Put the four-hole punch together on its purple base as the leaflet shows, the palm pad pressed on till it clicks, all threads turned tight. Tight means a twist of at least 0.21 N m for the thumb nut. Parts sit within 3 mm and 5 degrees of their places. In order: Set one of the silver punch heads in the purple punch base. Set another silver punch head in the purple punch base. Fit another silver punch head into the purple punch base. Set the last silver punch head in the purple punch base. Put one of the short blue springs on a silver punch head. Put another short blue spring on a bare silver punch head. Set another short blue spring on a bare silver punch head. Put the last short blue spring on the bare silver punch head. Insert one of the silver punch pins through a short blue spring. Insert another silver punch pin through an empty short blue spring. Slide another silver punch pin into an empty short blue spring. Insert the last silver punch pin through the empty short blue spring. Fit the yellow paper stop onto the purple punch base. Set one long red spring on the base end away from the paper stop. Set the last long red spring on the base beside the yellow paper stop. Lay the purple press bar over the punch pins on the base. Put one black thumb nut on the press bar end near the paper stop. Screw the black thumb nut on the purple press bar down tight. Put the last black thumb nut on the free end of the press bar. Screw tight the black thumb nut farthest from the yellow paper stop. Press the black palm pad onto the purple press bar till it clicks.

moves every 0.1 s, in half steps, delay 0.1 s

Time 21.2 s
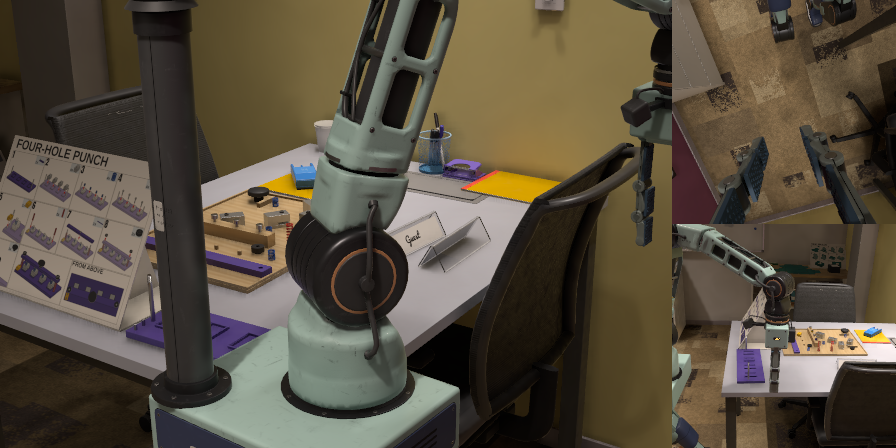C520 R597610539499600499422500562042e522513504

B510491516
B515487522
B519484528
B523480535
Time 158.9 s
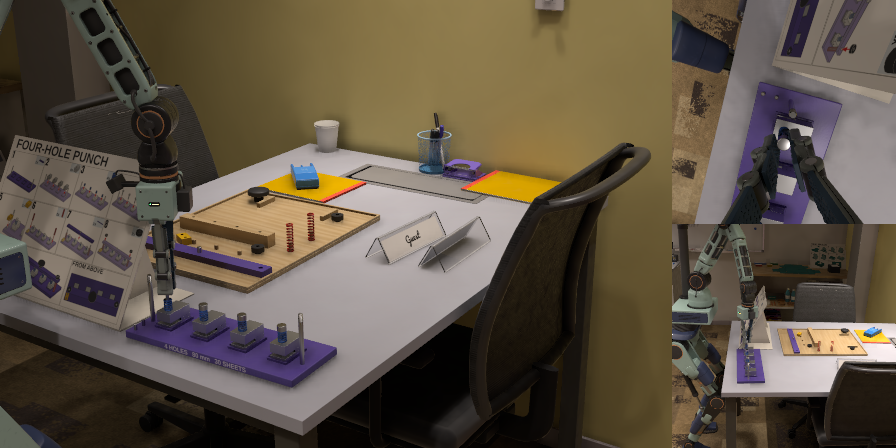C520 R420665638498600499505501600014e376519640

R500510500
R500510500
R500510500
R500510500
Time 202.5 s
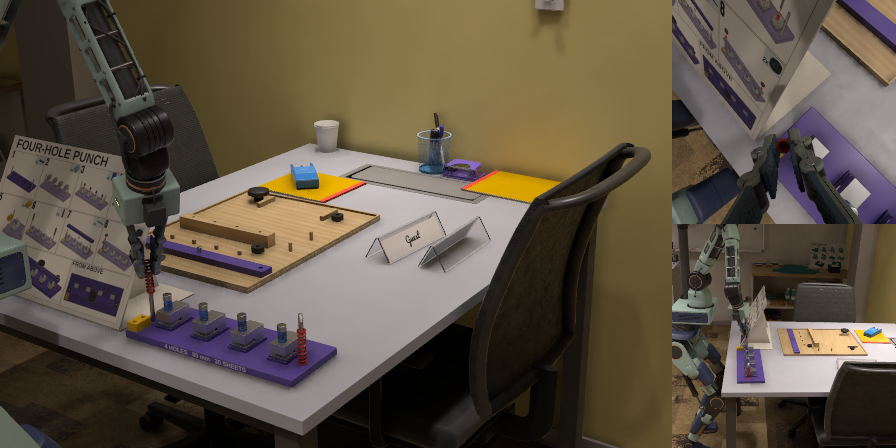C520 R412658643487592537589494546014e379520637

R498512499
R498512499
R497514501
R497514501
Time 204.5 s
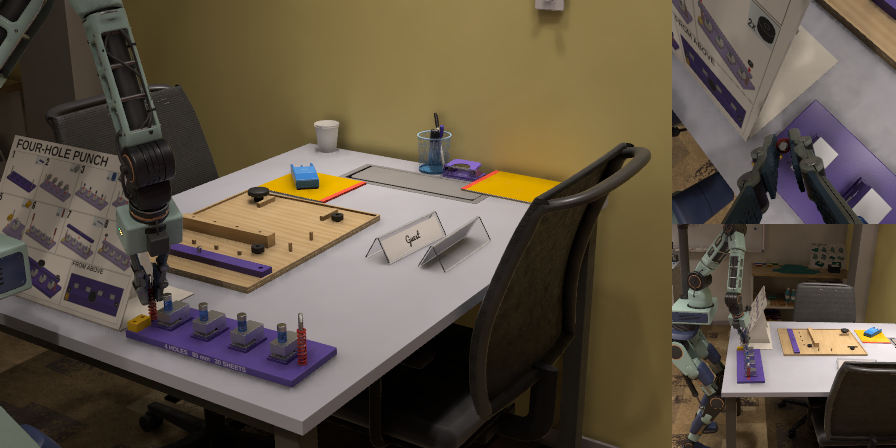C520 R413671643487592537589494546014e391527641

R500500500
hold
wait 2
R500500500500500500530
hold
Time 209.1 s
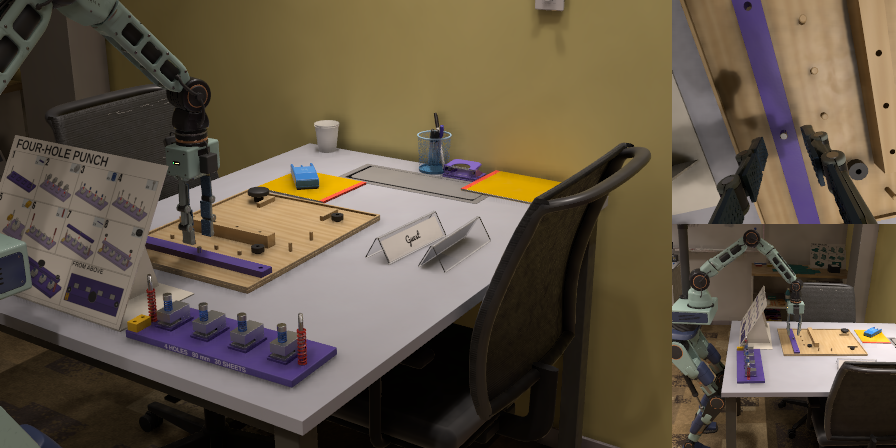C520 R424672720499600500556501583044e374543678

R500538500
R499538502
R500530500
R501520498
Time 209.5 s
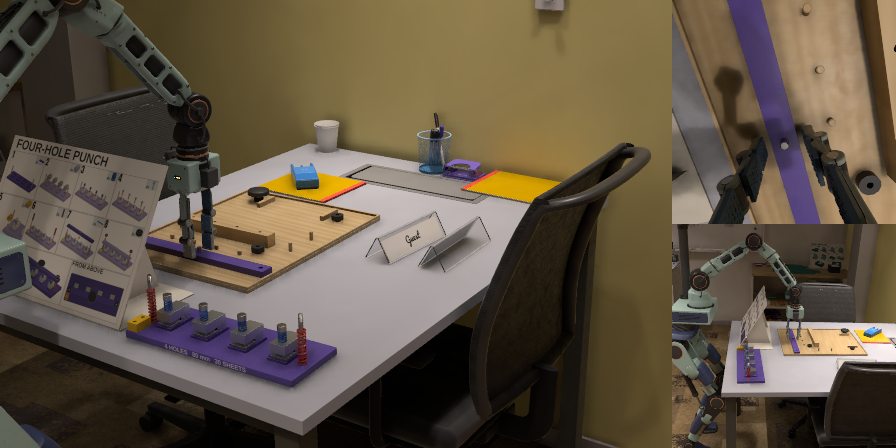C520 R423680720499600499556501583044e376547680

hold
R500502500
hold
hold
R500500500500500500478
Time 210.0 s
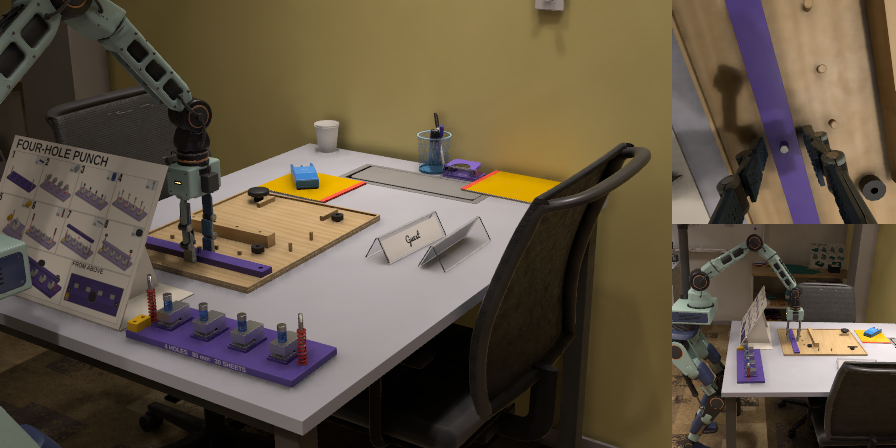C520 R424681720499600500556501583044e377549681

hold
hold
hold
hold
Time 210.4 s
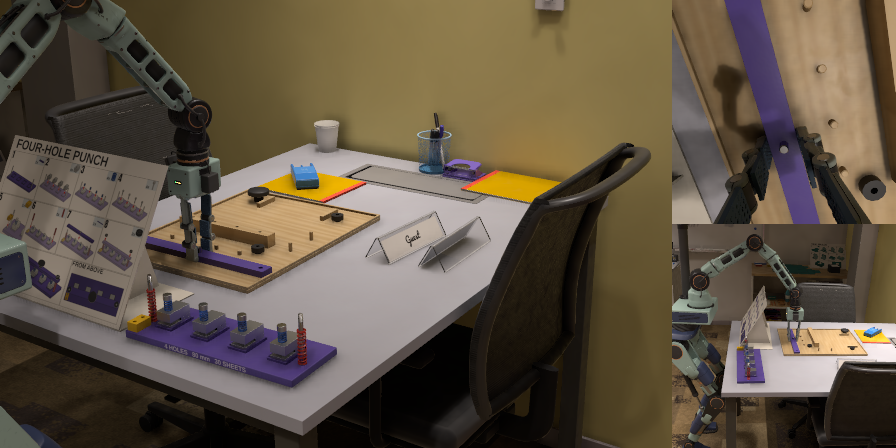C520 R424681720499600500556501583032e377549681

hold
R500488500
R500464500
R500428500
R500392500
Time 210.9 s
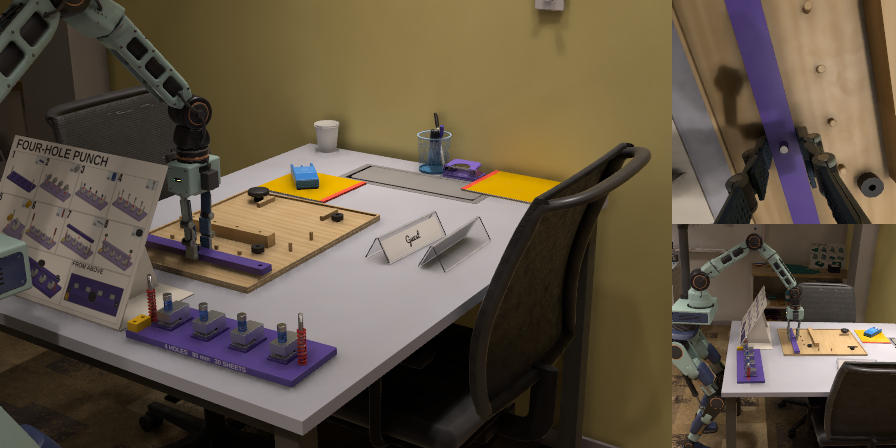C520 R424678720499600500556501583031e376547680

R501374496
R504370486
R509378468
R515388441
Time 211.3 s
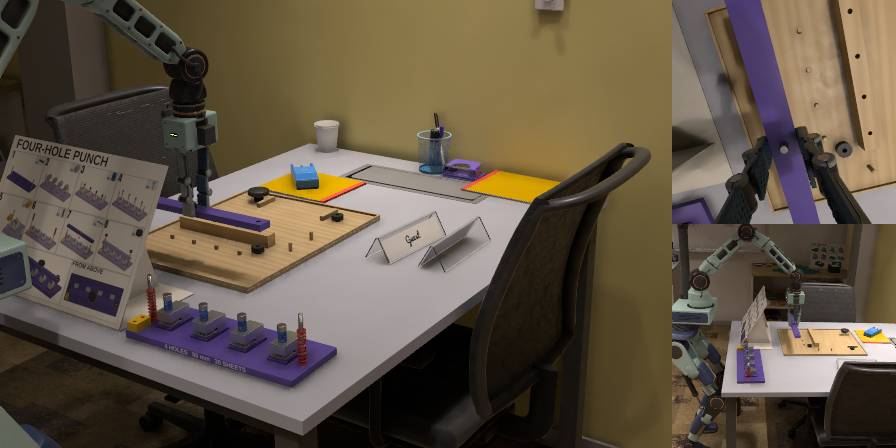C520 R424654719499600500556500583031e370534671

R519402414500498500500
R523418400
R526428392
R526432388
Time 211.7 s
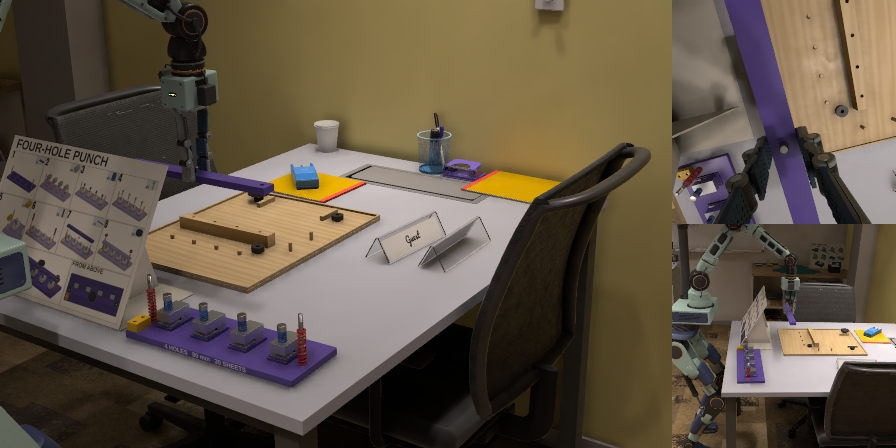C520 R428632702500600501555499583031e366522655

R526434385
R526436385
R526436385
R526436385497498501500
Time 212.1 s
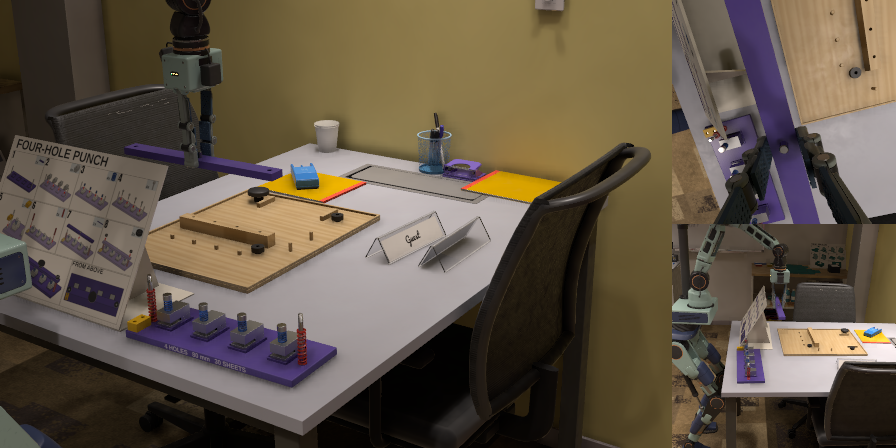C520 R433618678500600501555499583031e362514639

R527434386
R526436388
R527438386
R527438386
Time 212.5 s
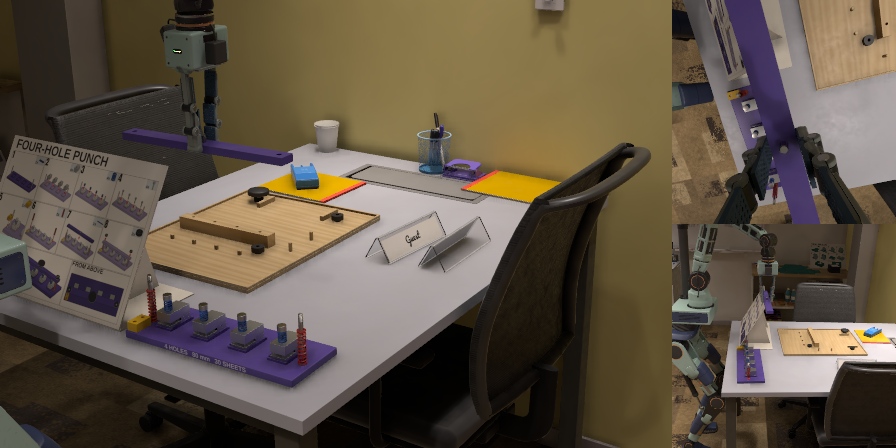C520 R439605653499600501554500584031e358511627

R526456385
R526488385
R521538411
R512590453
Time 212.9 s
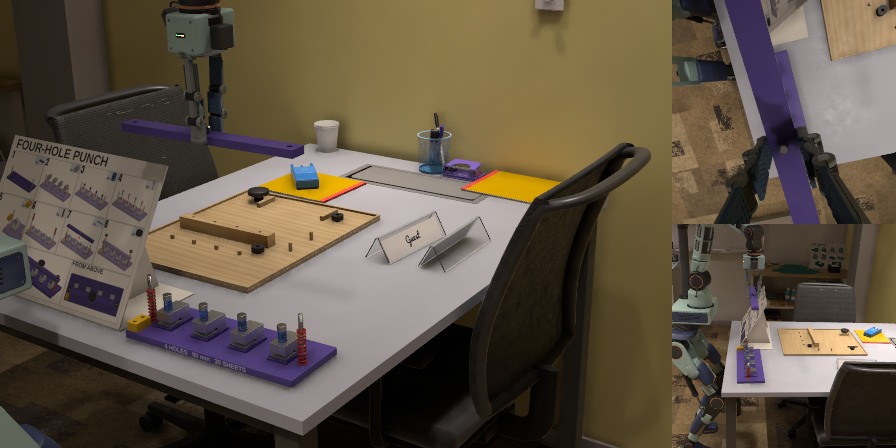C520 R444596628499600501554500584031e359510622

R503622488
R500628500498498499500e546518540
R499632502e555524544
R501628503e561528538
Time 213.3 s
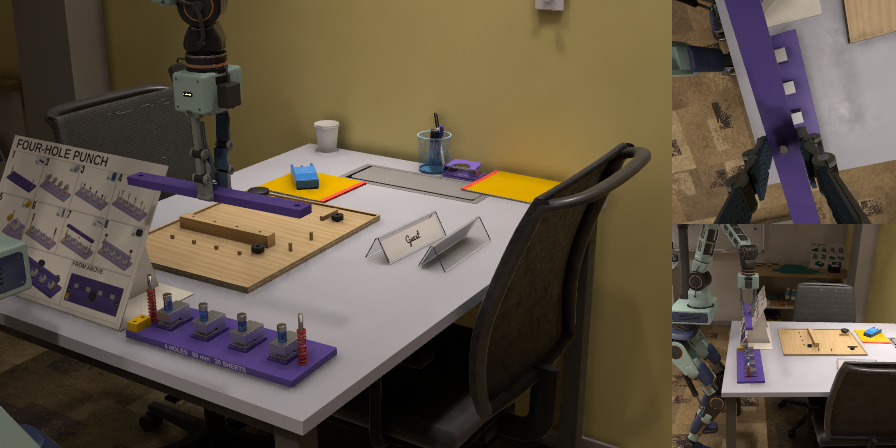C520 R446620622499600500554500584031e367513628

R499624502e566532531
R497614501
R497590501
R499558502
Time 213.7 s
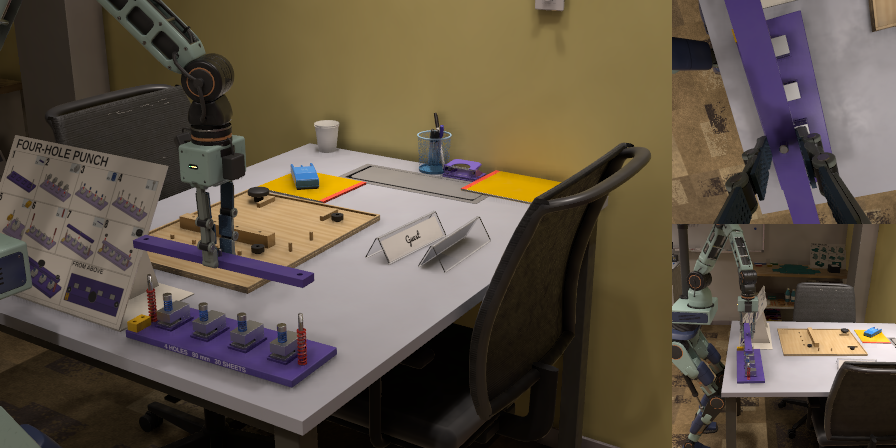C520 R446647622499600500554500584031e381520635

R499530502
R499510502
hold
hold
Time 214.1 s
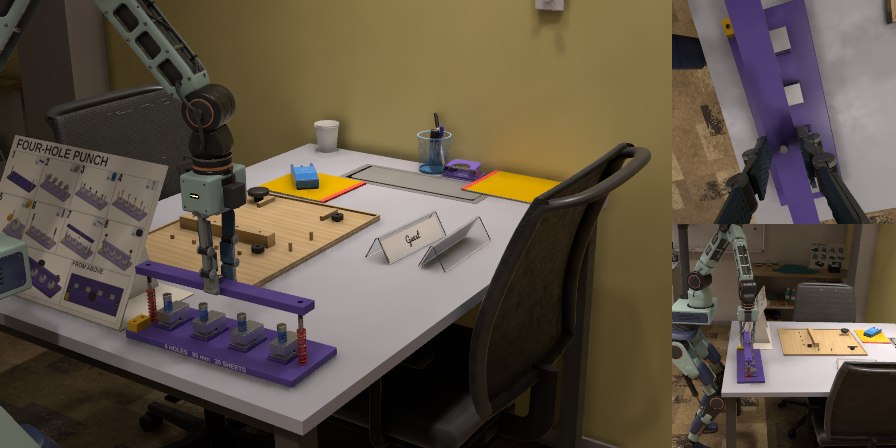C520 R446656622500600500554500584031e387523637

R499498502
R499502502
R499506502
R500508500
R500508500502500501500
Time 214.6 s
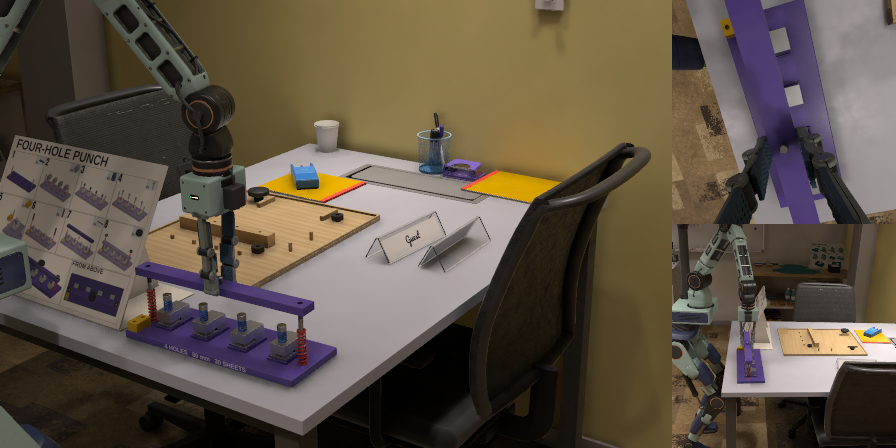C520 R445657622500600500554500584031e387524637

R498508499503500499500
R498508496507500497500
R498506496508500496500
R499504497506500494500
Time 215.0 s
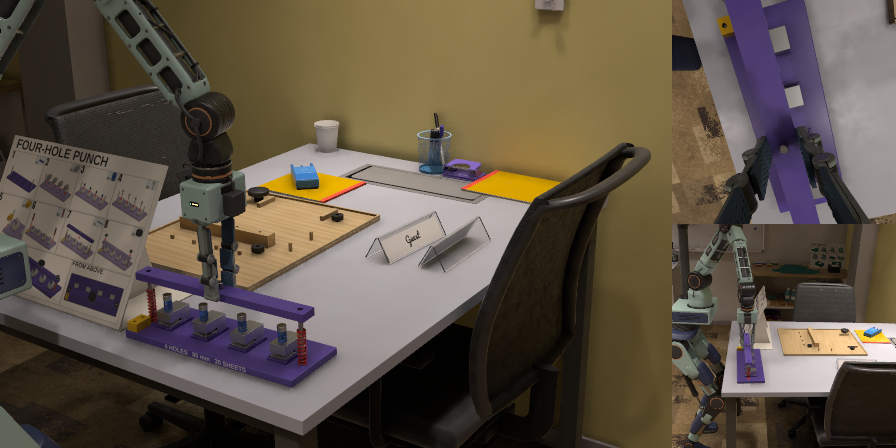C520 R445659622500600503554498584031e389524636

R498506499
R498508499500500500500
R500508500498500503500
R502506501494500506500
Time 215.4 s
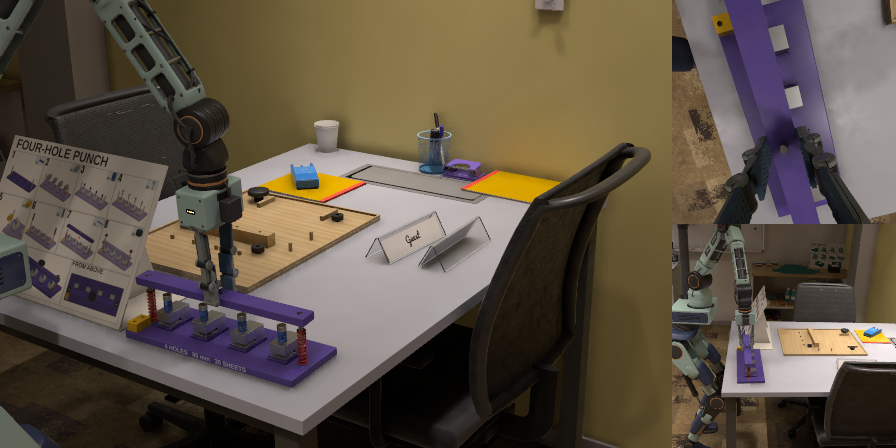C520 R445661622503600506554494584031e389524633

R501508503492500504500
R501508503493500503500
R499508502
R500506500
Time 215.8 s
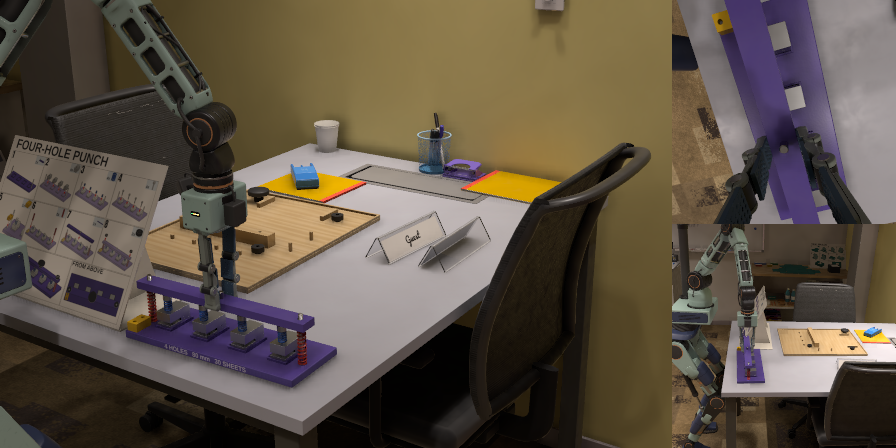C520 R445663622499600501554500584031e391527637

hold
R500500500
hold
hold
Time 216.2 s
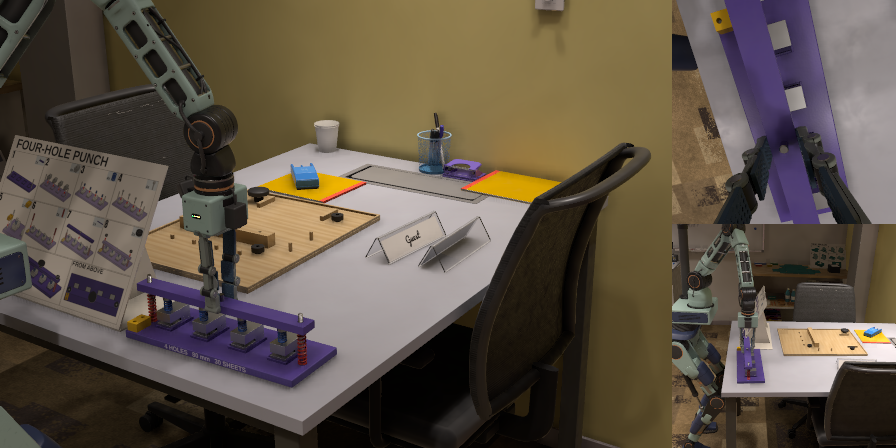C520 R445664622499600501554500584031e392527638

R500498500
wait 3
R500500500500500500510
hold
hold
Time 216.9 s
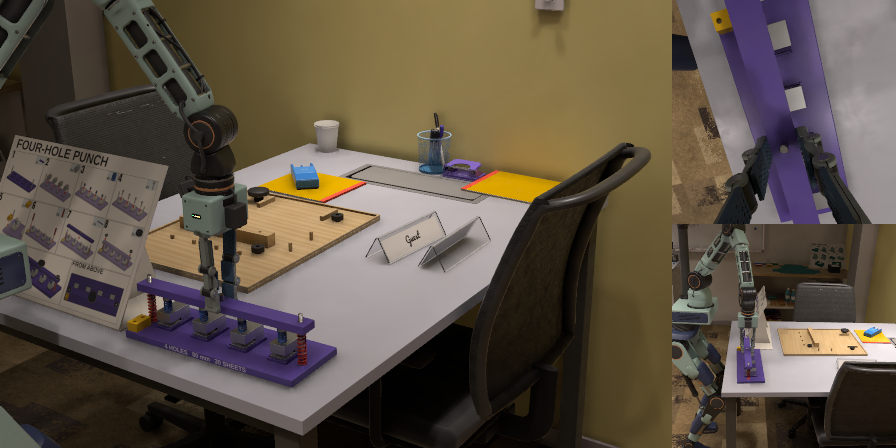C520 R445664622499600501554500584034e392527638

hold
R500490500
R500468500
R499444512500494500500
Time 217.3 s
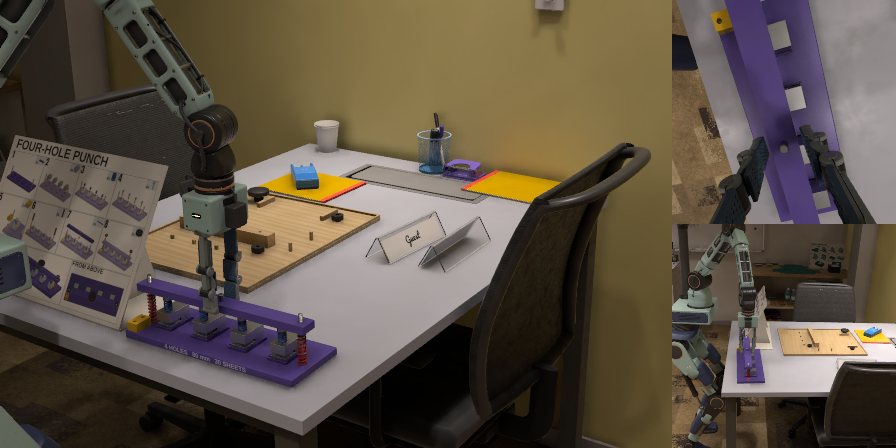C520 R445664622499600500554500584042e392527638

R503424538500484500500
R507430572500470500500
R509466606500456500500
R508502625499446502500
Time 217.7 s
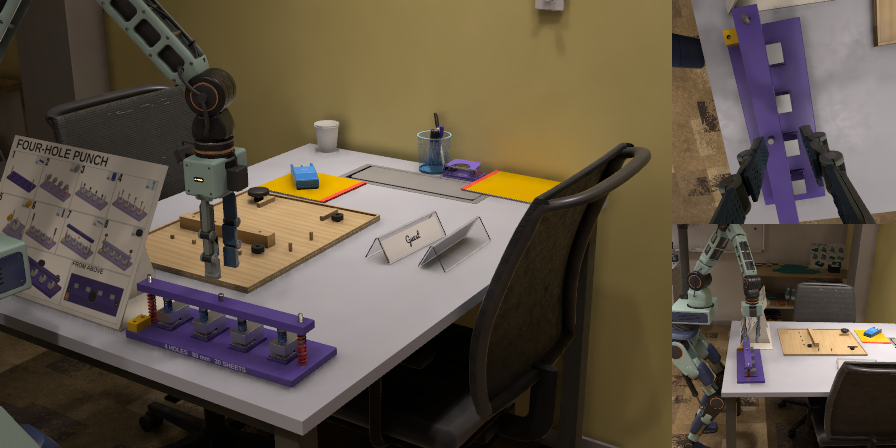C520 R446650630499600501543500590042e382521638

R510520634500444500500
R510526634501444498500
R508526633501444498500
R508526633502444501500
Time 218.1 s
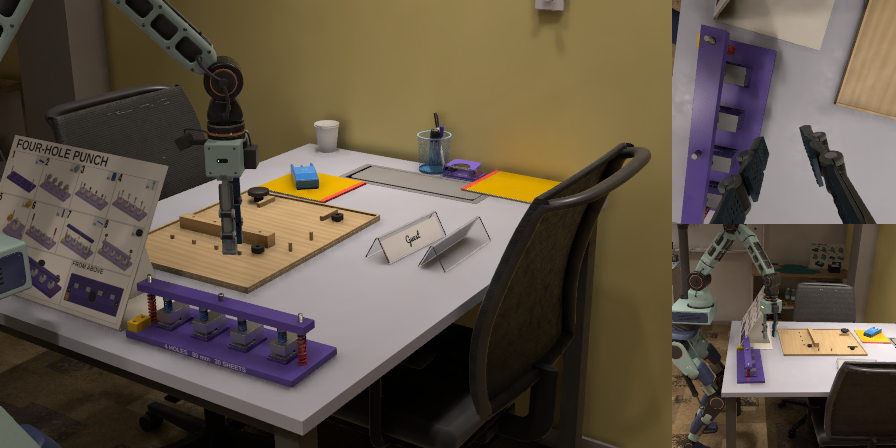C520 R448652658499600500503500600042e383525647

R508526633502444501500
R509526631503446499500
R508526633503444499500
R510526634501444498500
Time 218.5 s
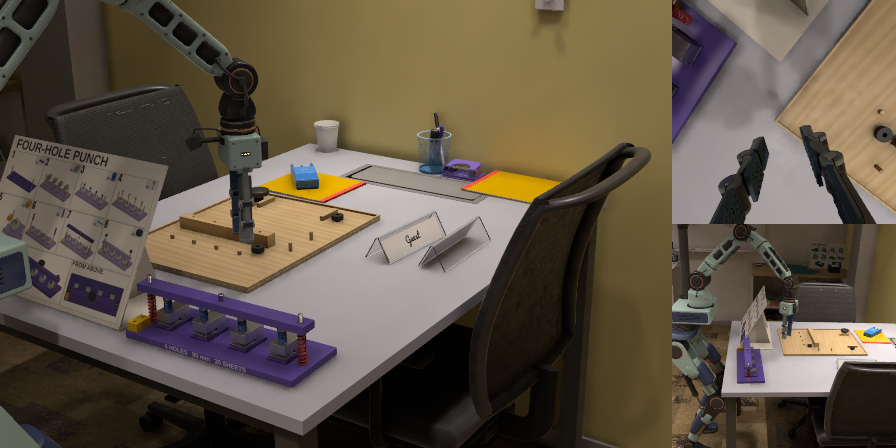C520 R450658687499600499462500592042e388534658

R510526629501446498500
R508528625503446499500
R508534611503452499500
R506538585504464498500
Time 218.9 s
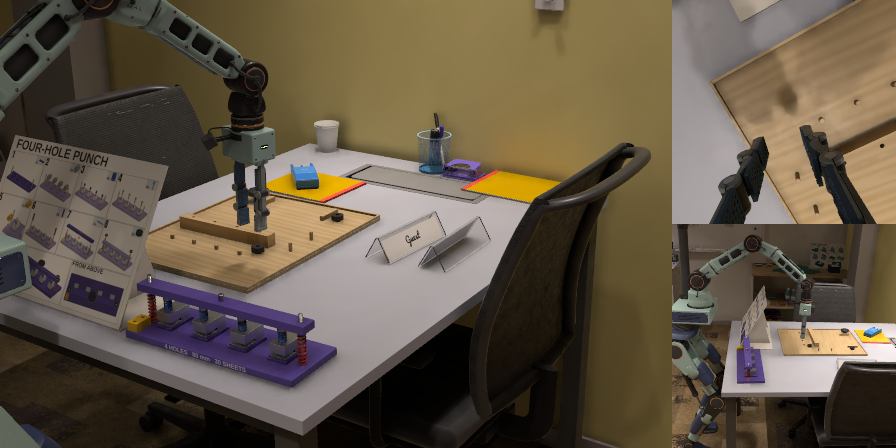C520 R452663715499600498427500569042e393549670

R503540545504482498500
R502532511
hold
R501504498
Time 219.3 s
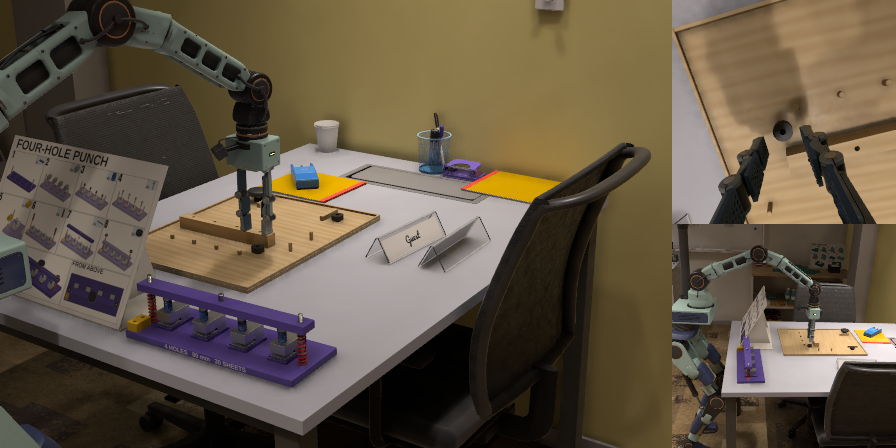C520 R453671727499600499417500555042e396560675

R503500499500500500500
R501500498
hold
hold
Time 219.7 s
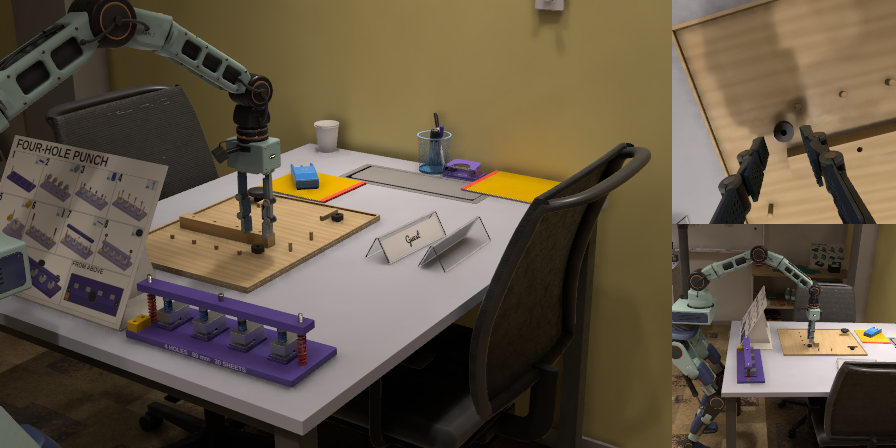C520 R453672727499600499417500556042e396560675

R500514500
R500530500
R500538500
R500538500
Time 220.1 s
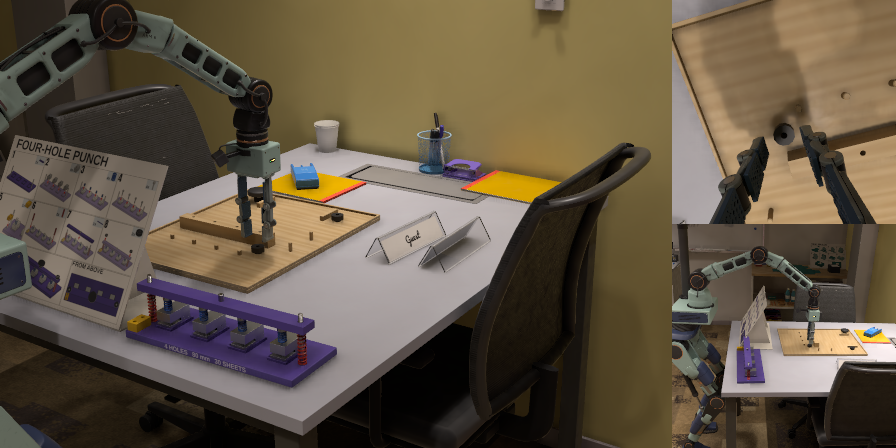C520 R453675726499600499417500556042e397561676

R500530500
R500518500
R499508502
hold
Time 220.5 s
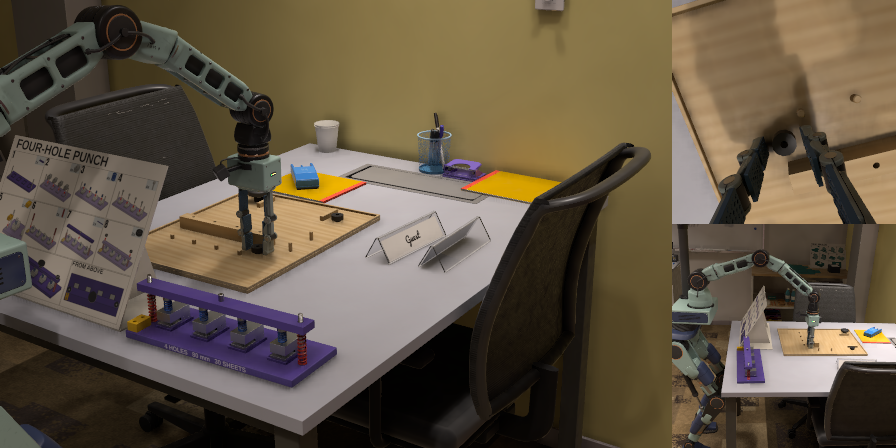C520 R453681726499600499417500556042e398565677

R500500500
hold
R500500500500500500476
hold
R500500500
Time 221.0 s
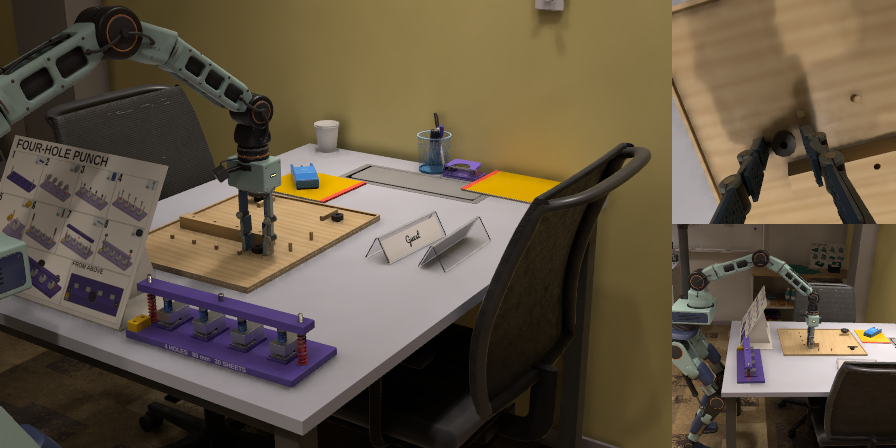C520 R453681727499600499417500556038e398565677

hold
hold
hold
hold
R500500500500500500490e508498491
